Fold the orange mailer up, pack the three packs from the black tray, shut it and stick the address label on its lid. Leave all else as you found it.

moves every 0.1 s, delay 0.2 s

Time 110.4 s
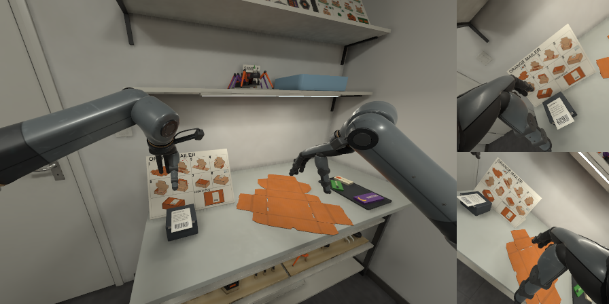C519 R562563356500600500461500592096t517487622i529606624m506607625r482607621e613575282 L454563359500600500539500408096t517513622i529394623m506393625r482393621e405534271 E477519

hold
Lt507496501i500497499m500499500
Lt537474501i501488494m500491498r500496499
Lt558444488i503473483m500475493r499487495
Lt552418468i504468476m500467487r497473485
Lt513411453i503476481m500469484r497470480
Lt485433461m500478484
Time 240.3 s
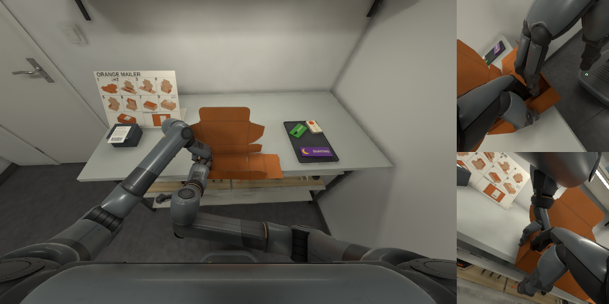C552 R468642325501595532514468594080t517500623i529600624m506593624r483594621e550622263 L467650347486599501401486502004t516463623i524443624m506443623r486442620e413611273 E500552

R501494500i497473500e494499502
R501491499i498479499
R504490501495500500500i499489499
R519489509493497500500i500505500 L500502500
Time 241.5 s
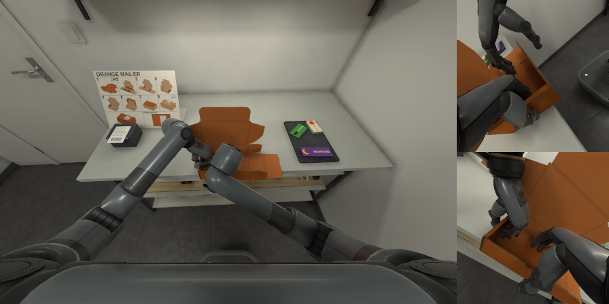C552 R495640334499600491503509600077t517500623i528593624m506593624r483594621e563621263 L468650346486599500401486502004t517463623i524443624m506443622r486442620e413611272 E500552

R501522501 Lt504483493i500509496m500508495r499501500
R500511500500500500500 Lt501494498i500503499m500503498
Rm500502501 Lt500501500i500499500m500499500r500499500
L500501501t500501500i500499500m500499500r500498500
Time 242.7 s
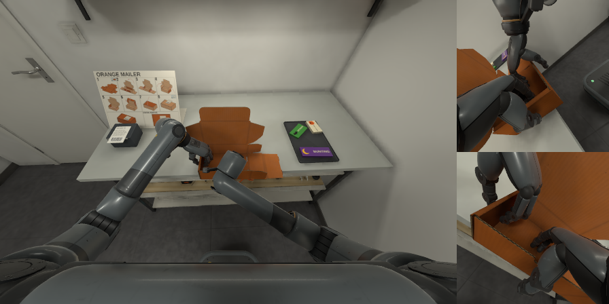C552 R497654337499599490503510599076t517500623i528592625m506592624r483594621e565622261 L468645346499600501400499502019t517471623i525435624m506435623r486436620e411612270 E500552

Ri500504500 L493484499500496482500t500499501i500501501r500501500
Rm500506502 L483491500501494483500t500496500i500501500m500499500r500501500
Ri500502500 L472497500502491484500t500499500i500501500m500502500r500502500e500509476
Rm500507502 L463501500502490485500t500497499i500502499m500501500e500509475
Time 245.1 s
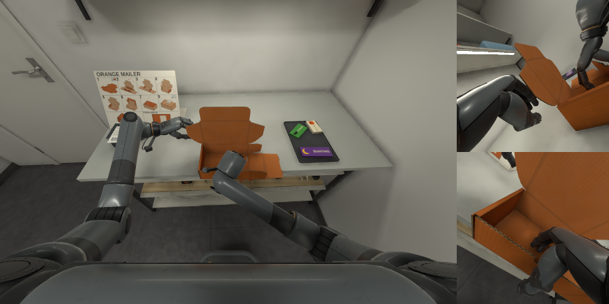C552 R497653337500599490503510599077t517500623i528593625m506593625r483594621e565622261 L455629375560576523428565473015t517469624i525438625m506438625r486437621e418613275 E500552

Rm500513500
L500502502
hold
L500503497499499500500
L499504483499495500500
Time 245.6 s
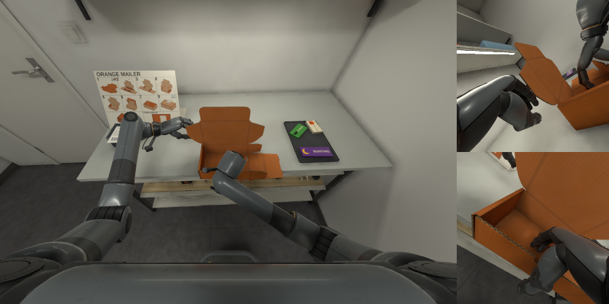C552 R497653337500599490503510599077t517500623i528593625m506593625r483594621e565622261 L455630376560576523428565473015t517469624i525438625m506438625r486437621e418612275 E500552

Rm500513501 L500504470500490500500
Rm500514501 L502504467500487500500
L507505470500486500500
Rm500514501 L512505476500484500500
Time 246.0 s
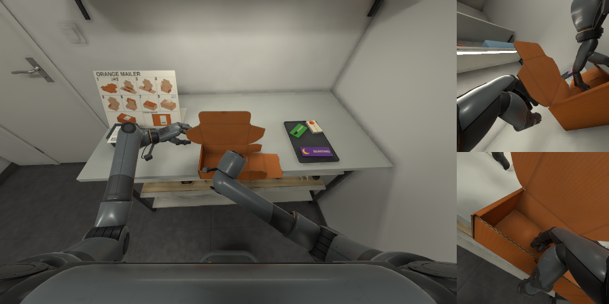C552 R497653337500599490503510599077t517500623i528593625m506593624r483594621e565622261 L455631366557577529432564465015t517469624i525438625m506438625r486437621e418618264 E500552

L516504481500483501500
L519503487500482501500e515506459
L522502492500481500500e509502465
Rm500514500 L524501497500482500500e514502473
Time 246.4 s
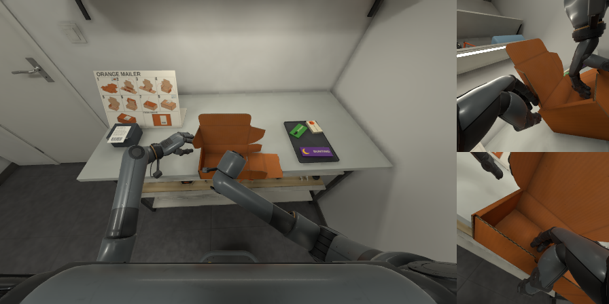C552 R497653337500599490503510599077t517500623i528593625m506593625r483594621e565622261 L460632356548577543442564449015t517469624i525438625m506438625r486437621e424625242 E500552

L522499501500484500500e521502482
Rm500514500 L514499502500491500500e515501491
L504502503500500500500
L493503504500508500500i500498500
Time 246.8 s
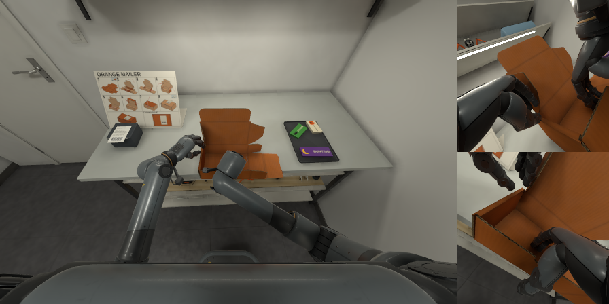C552 R497653337500599490503510599077t517500623i528593625m506594625r483594621e565622261 L467631355537577553456564437014t517469624i525439624m506438625r486437621e431626230 E500552

L484503506500513500500
L479502509500515500500
L479501512499515500500i500498501
L478500517499515500500i500498501
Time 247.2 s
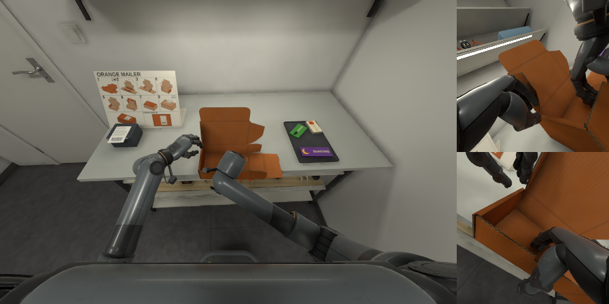C552 R497654337500599490503510599078t517500623i528593625m506594624r483594621e565622261 L464631355542576549449565443014t517469624i525438624m506438625r486437621e421624232 E500552

L480500519500514500500
L489500513500508499500i500501500
L497501505
hold
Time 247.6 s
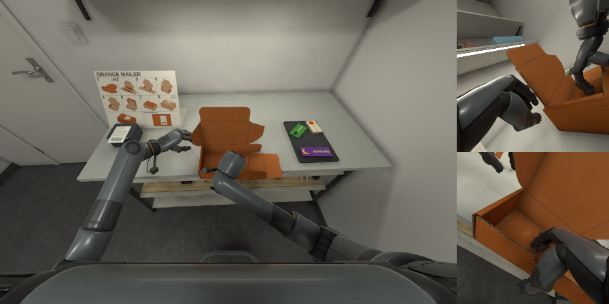C552 R497654336500599490503510599077t517500623i528593625m506594624r483594621e565622261 L456631361551576539438564455015t517469624i525436625m506438625r486437621e407618245 E500552

hold
R501498501496499500500 L487501488497503503500t500502500i500498500m500498500r500498500
R501484501496498500500 L475500475496506506500t500503500
R502469500498497500500 L475498471496507507500t500504500i500496500m500497500r500496500
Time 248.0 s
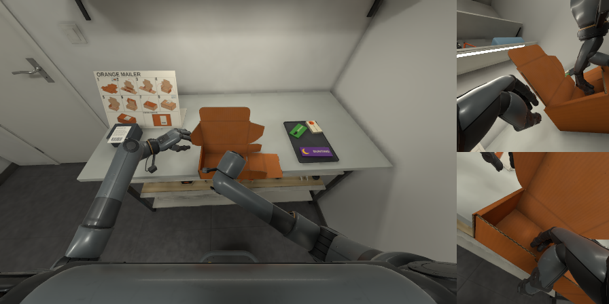C552 R497654337500599490503510599078t517500623i528593625m506594624r483594621e565622261 L455631361552576539439565455015t517469624i525438625m506438625r486437621e407618247 E500552

R504459498501495500500t500501500i500499500m500501500r500499500e504495511 L480497471496507507500t500502500i500498500r500498500
R509461497502491500500m500491500 L488497475495508507500t500504500i500496500m500496500r500496500
R513469499503488501500t500504500i500496500m500488500r500496500 L496499480495508507500t500502500i500498500m500498500r500498500
R514480502504485501500m500489500 L503499485495508509500t500505500i501495500m500495500r500495500
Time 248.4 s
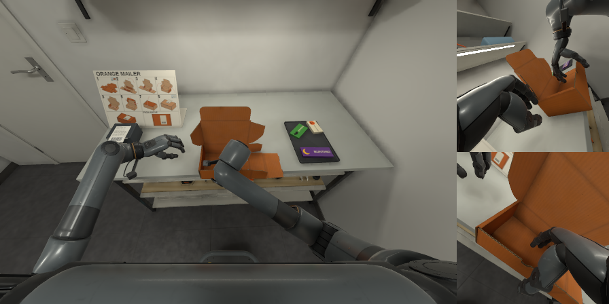C552 R499640336500599489496511599084t517500623i528593625m506607625r483593621e566621263 L445630347546584528427554458021t517472624i525434625m506435625r486434621e399613239 E500552

R515489503504482501500t500506500i500495500m500489500r500496500 L508499487495509511500t500502500i500498500m500498500r500498500
R516493503504481501500t500505501i500498500m500499500r500497500 L514498488495510511500t500507500i501494500m500493500r499494500
R517495503504481502500t500514500i499493500m500498500r500497500 L518498490495509511500t500502500i500499500m500498500r500499500
R518497503505481503500t500504500i500496500m500497500r500496500 L521499494495507511500t500506500i501494500m500494500r499494500
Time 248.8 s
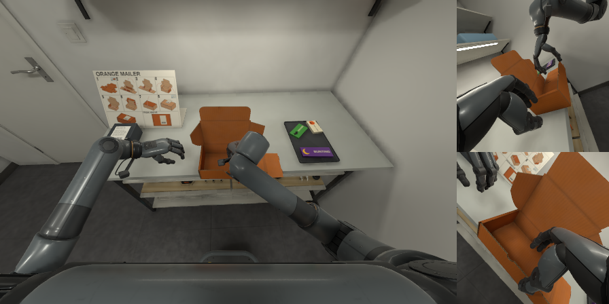C552 R505632336501600495472505596069t517505623i527588625m506592625r484589621e574618263 L446630339536592516415540465029t517476624i526430625m506430625r485430621e394609239 E500552

R519499502506482504500t500503500i500495500m500492500r500495500 L526499497495505511500t500501500i500499500m500499500r500499500
R521500500507483506500t500501500m500499500 L537500500496499511500t500507500i501493500m500494500r499493500e506501521
R522501499508484508500t500509500i500494500m500499500r500497500 L549501502497492509500t500502500i500499500m500499500r500499500
R523501498509485510500t500501500i500498500m500498500 L555501504497489508500t500507500i501494500m500494500r499494500
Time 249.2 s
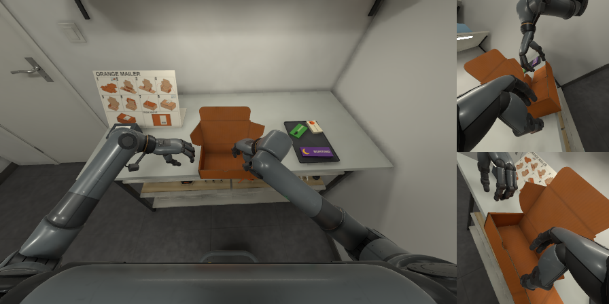C552 R513630338497600503446495584058t517511624i527583625m506588625r484584621e586615258 L456630336521598506407522471039t517481624i526426625m506425625r485425621e391605247 E500552

R524501498509485510500t500503500i500495500m500492500r500495500 L554501505497488508500t500501500i500499500m500499500r500499500
R525501499509484509500t500499500i500499500m500492500 L543501504497484507500t500506500i501493500m500493500r499493500
R527502500508485509500t500508499i500495500m500500499 L531502503497479505500t500501500i500499500m500499500r500499500
R530502501509487510500t500501500i500498500m500498500r500498500 L524502502497477504500t500507500i501494500m500494500r499494500
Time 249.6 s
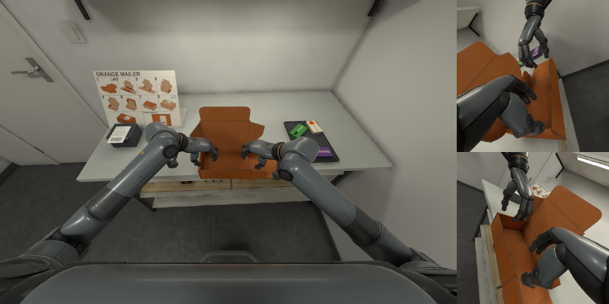C552 R521631337483598514431479569051t517515624i527580625m506586625r484582621e599609246 L475631338509600503410509457048t517486624i526421625m506421625r485421621e399609259 E500552

R533502504509490511500t500503500i500495500m500494500r500495500 L520502501497476503500t500502500i500499500m500499500r500499500
R538503509509495512500t500499500i500498500m500491500 L516501501497476503500t500507500i501493500m500493500r499493500
R542505513509498514500t501508499i500495499m500499499r500496500e496506485 L512502501497476503500t500502500i500498500m500498500r500498500
R541506517508499514500t500501500i500498500m500498500r500498500e485519491 L508504500496476503500t500507500i501493500m500493500r499493500
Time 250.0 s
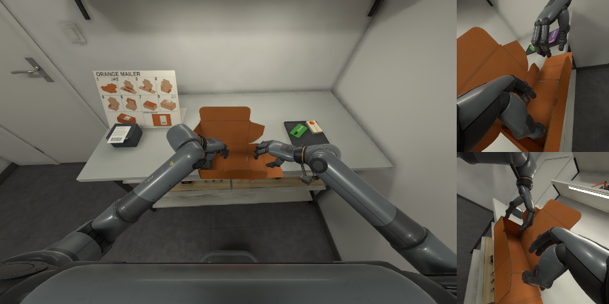C552 R536631339464590524424457549042t517519624i526575625m506579625r485576621e610599238 L488632339500600499433499426057t516490624i527417625m506417625r484416621e409614263 E500552

R537506520508500514500t500503500i500495500m500494500r500494500e481522502 L505505498496476503500t500503500i500498500m500498500r500498500
R526506525507500512500t499502500m500489500 L503507495496476502500t500506500i501495500m500494500r500495500
R514506529506500509500t500506500i500495500m500488500r501494500 L502510493496477502500t500503500m500497500
R502504536t500503500i500495500m500495500r501494500 L502515494496479501500t500504500i500496500m500496500r500496500
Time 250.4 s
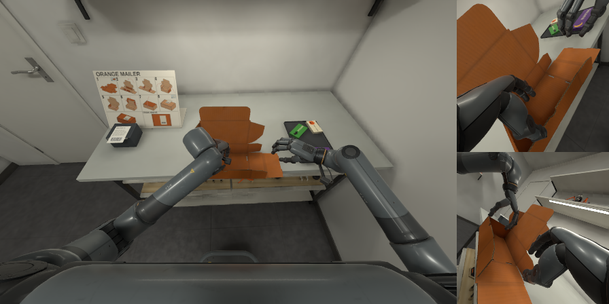C552 R553633347446577535436436542033t517522623i526571625m506574624r485571621e605604235 L491633338498600492465492407068t516496624i527411625m506411625r484411621e419618265 E500552

R494504541499500498500t500503500i500495500m500495500r501494500 L502523497497481501500
R491506541493501493500t500503500i500495500m500497500 L503537500498487501500
R489510538489502491500 L503546502499493501500
R486516535487504489500t500504500 L502537501
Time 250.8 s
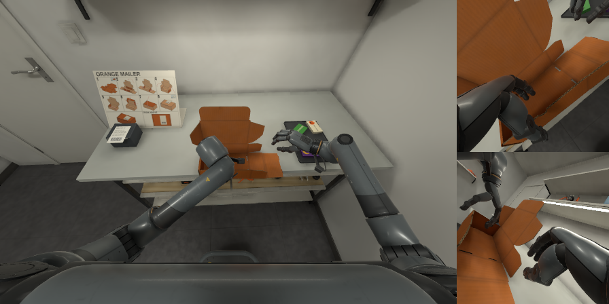C552 R554635361442573537439432539023t517526623i525565625m506565624r486565621e599609249 L491640336499599487492487401076t516500624i528407625m506407625r483407621e427621262 E500552

R484520529486504489500t500502500i500498500 L500522500
R490514517491503492500t501508498i500495498m500497499 L499514498m500498500
Rt500501500i500501500m500499500
Rt500503500i500499500 Li500498499
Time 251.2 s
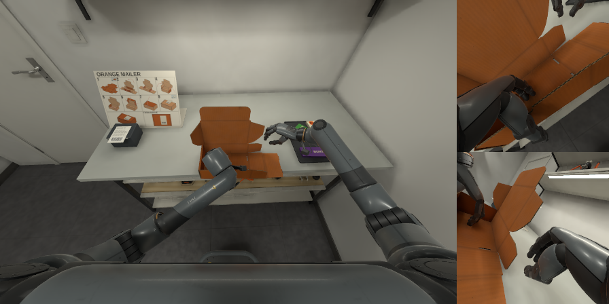C552 R548643377455587522431451554016t517530623i525562625m506563624r486562621e597603268 L493653338500599489499489401075t516500624i528409625m506408624r483407621e428622260 E500552

Rt500506498i500497499m500499499 Li500497499m500497500
Rt500499500i500501500m500501500
Rt500497501 Li500497500m500496501
R499502503 Li500497500
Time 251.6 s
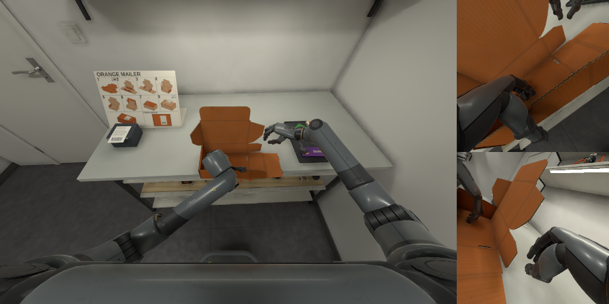C552 R548643377457588522431453555007t517536622i525559624m506561624r486562621e596603270 L493653338500600490499490400076t516500624i528408624m506408624r483407621e427622259 E500552

R500503504 Li500496500m500496501
R500503503 Lm500496501
Lm500495501
hold
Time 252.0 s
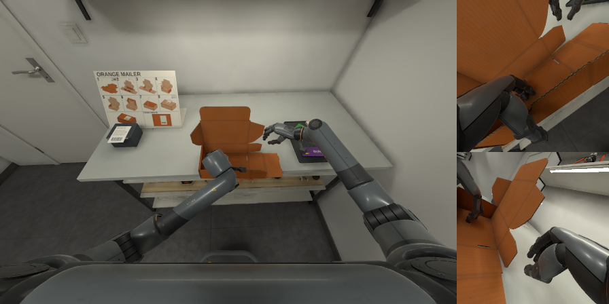C552 R548644378457588522431453555014t517531624i525562624m506562624r486562621e596603270 L493653338500600490499490400076t516500624i528408624m506408624r483407621e427622259 E500552

Li500496500m500495502
R497504502497501499500
R490511500491502496500e503494506 Li500496500m500495502
R484516498486503493500 Li500495500m500494502
R482518497484504492500
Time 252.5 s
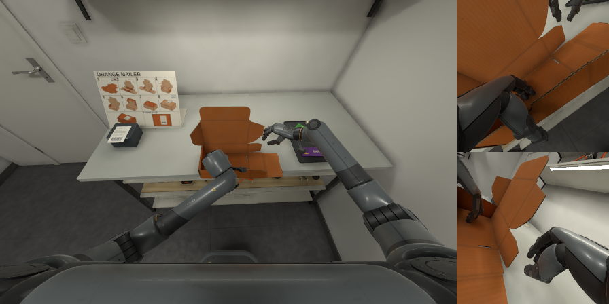C552 R547645378459589519431456557014t517531624i525562624m506562624r486562621e596603271 L492653338500600490499490400076t516500624i528408625m506407624r483407621e427622259 E500552

R487516493487504493500
R496509482493502496500 Lm500494501
R502504472499500500500 Lm500493501
R499502470503497503500 Li500499499m500492501
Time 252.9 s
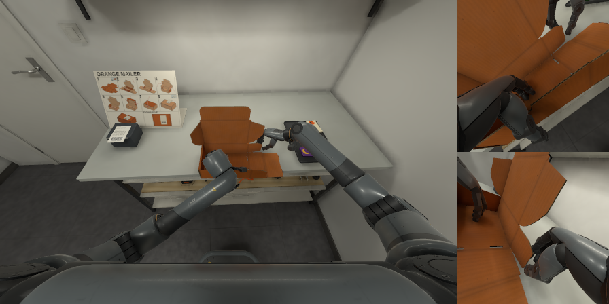C552 R541651373469595502431475568014t517531624i525562624m506562624r486562621e597600274 L493653337500600490499490400078t516500624i528405625m506408625r483407621e428622259 E500552

R494502475505493505500 Lm500492501
R493502486508490506500i500499500 Lm500492501
R492502492510489507500 Li500501500
R491502492511488506500 Li500502500
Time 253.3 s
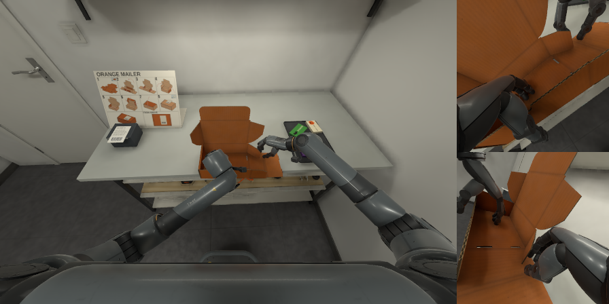C552 R539651361464593506428468561015t517531624i525563624m506562624r486562621e602601264 L492653338499600490499490400078t516500624i528404624m506408624r483407621e427622259 E500552

R489501488511487505500 Li500502500m500491502
R486499481510486503500 Li500503500
R481497480508487500500i500500501 Li500503500m500490502
R474498486504492496500 Li500503501
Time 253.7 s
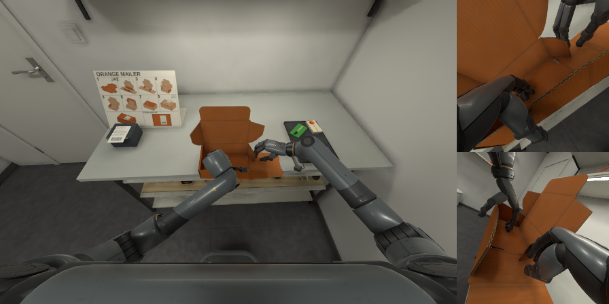C552 R535651356455588514421453540015t517531624i525562624m506562624r486562621e599605260 L492653337499600490499490400078t516500624i528404624m506408624r483407621e427622259 E500552

R469499493500496493500
R467500497498498491500 Li500500501m500490502
R468500502497500492500 Lm500489501
R471500514498503494500i500500499
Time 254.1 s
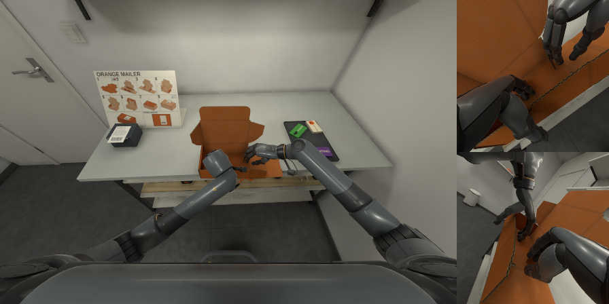C552 R523650350460591514414457529014t517531624i525562625m506562624r486562621e599606259 L493653338499600490499490400077t516500624i528407625m506407624r483407621e427622259 E500552

R477500519499504496500 Lm500489501
R489501513499502498500
R498501506 Li500501499m500489501
hold
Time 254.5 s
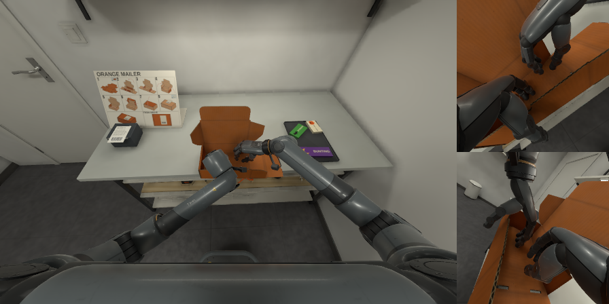C552 R513649354467594512412465532014t517531624i525562625m506562624r486562621e595606267 L493653338499600490499490400077t516500624i528407625m506407624r483407621e427622259 E500552

R505499497500499501500r500501500
R516493483501498503500e519493482 Li500499500m500488501
R526485474501496505500r500501499e527489473
R530473480502494508500e523489475
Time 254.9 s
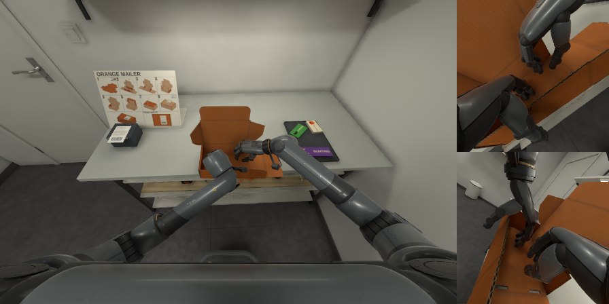C552 R514648352467593512412465532015t517531624i525562624m506562624r486562621e595606267 L493653337499600490499490400076t516500624i528408624m506407624r483407621e427622259 E500552

R531470488502494510500
R534477488502494510500r500500501
R536488483501494509500
R538496476501494508500
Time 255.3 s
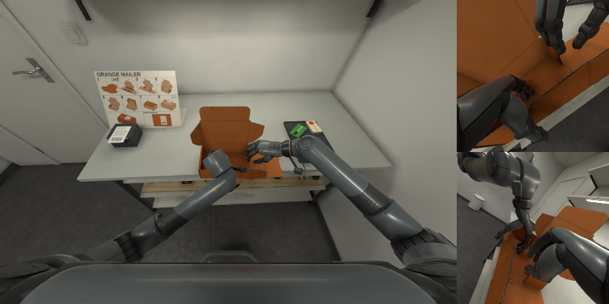C552 R526637344455588513415453524015t517531624i525562624m506562624r486563620e605602256 L493653337499600490499490400077t516500624i528407624m506407624r483407621e427622259 E500552

R533502469502495506500 Lm500487501
R521508462504497501500
R510516461506498497500
R501527466509500494500
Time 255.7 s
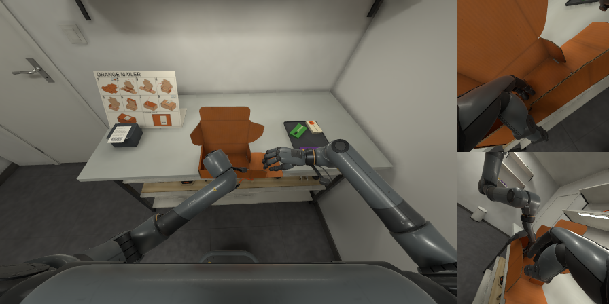C552 R541635331446583514418444516015t517531624i525562624m506562624r486563621e609600242 L492653337499600490499490400077t516500624i528407624m506407624r483407621e427622259 E500552

R495536478511501492500
R490542495512500491500e494506488
R489537506510499492500
R494521506505500495500
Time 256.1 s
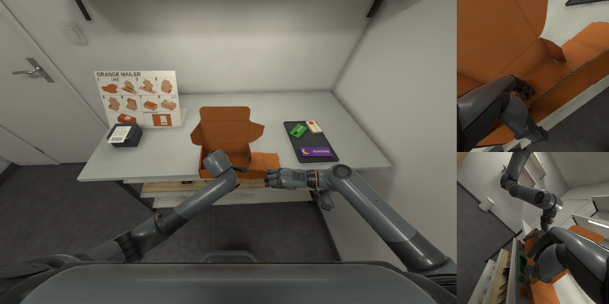C552 R541647318455585527413451508015t517531624i525562624m506562624r486563621e609599226 L493653338499600490499490400078t516500624i528407624m506406624r483407621e427622259 E500552

R499506503
R501501502500500500500
Lm500486501
hold
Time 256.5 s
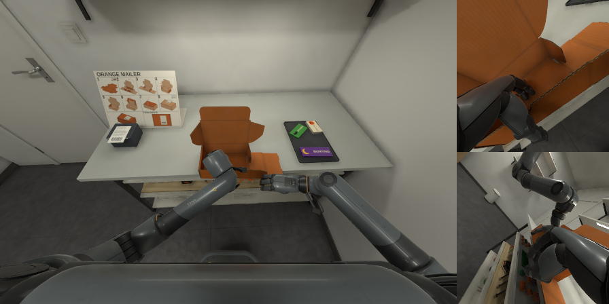C552 R539655319460586533410456504015t517531624i525562624m506562624r486563621e607602226 L493653337499600490499490400077t516500624i528407624m506407624r483407621e427622259 E500552

hold
R500501502
R500501503
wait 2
R501501517
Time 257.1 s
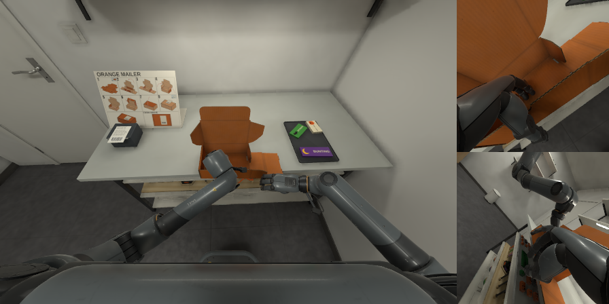C552 R539655320460585533410456504015t517531624i525562624m506562624r486563621e607602226 L493653337499600490499490400077t516500624i528407624m506407624r483407621e427622259 E500552

R502500531498499500500
R497497533493498502500
R492494527488497503500
R489490520485496504500
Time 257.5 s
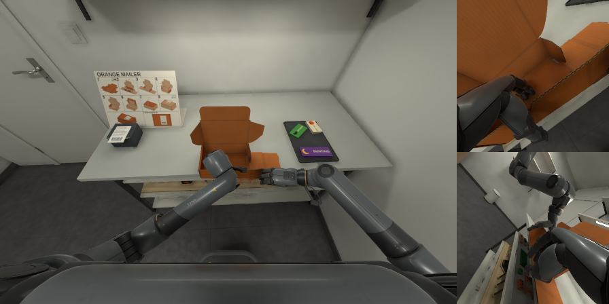C552 R539654327459586530410456504015t517531624i525562624m506562624r486563621e606603232 L493653337499600490499490400078t516500624i528407624m506406624r483407621e427622259 E500552

R488488517484496505500 Lm500487501
R488492522488496503500r500501500
R488496529494497500500
R487498532497497498500
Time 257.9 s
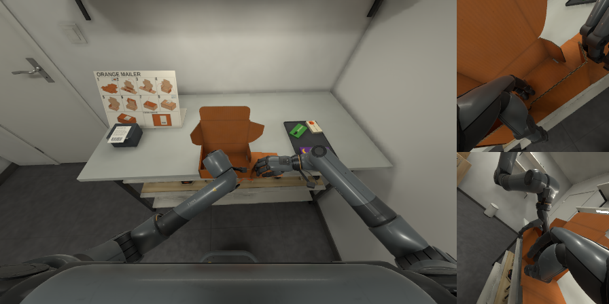C552 R535650334452587511413451508015t517531624i525562624m506562624r486561621e604605248 L493653337499600490499490400078t516500624i528407624m506406625r483407621e427622259 E500552

R484499528499497496500m500501501
R476500516500497495500
R468500503500496494500
R469500489500496493500
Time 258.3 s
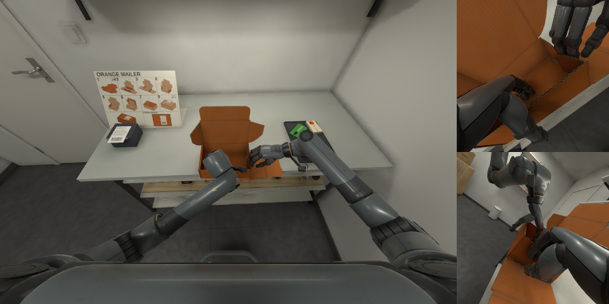C552 R527648346455589503411454506014t517531624i525562624m506561624r486562621e598605263 L493653337499600490499490400077t516500624i528407624m506406625r483407621e427622259 E500552

R474501480500497494500e504498498
R485502485i500502501
hold
hold
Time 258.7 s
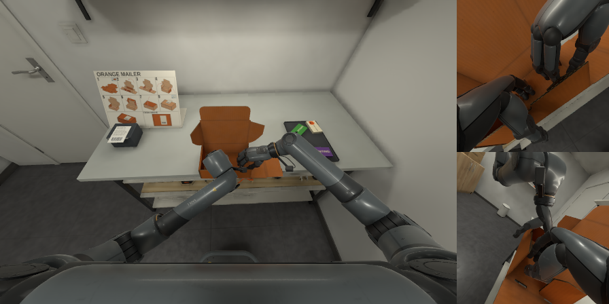C552 R515648340462593501407462501014t517531624i525561624m506562625r486562621e597604266 L493653337499600490499490400078t516500624i528407624m506406625r483407621e427622259 E500552

R502500504i500502500m500501500r500501500
R509490512499503502500
R516477519500506504500t500498500i500503500m500502500r500502500
R518467514500507507500r500502500
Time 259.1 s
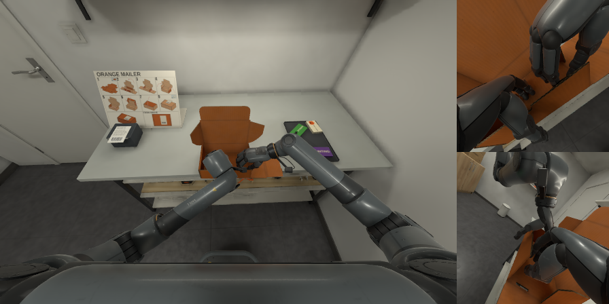C552 R516647340462592501408462502015t517531624i525563625m506563625r486563621e598604266 L493653337499600490499490400078t516500624i528407624m506406625r483407621e427622259 E500552

R516463503500508510500t500498500i500502500m500502500r500502500
R519476496502509512500t500496500i500503500m500504500r500504500
R525492493503509513500t500498500i500501500m500502500r500502500
R532502487503509514500t500494500i500505500m500506500r499506500
